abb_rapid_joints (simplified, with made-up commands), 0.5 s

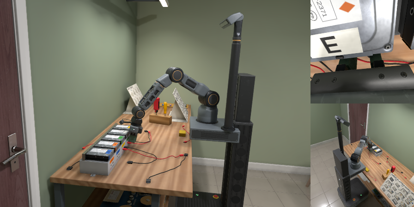R joints -27 52 89 -8 30 34, 546 232 49, 17 1 -99, 0 -100 -1, 25. Torso joints 548. Base. Camera 217 1671 598, 13 -97 -20, -99 -14 3
MoveAbsJ [-26.8,52.4,88.8,-7.9,30.0,33.6], v10, fine, tool0;
g_MoveTo 25.0;
Set_torso [548.1];
Set_base [0.0,0.0,0.0];

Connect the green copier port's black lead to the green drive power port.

MoveAbsJ [-25.8,40.3,98.9,-8.6,32.5,38.5], v150, fine, tool0;
g_MoveTo 36.9;
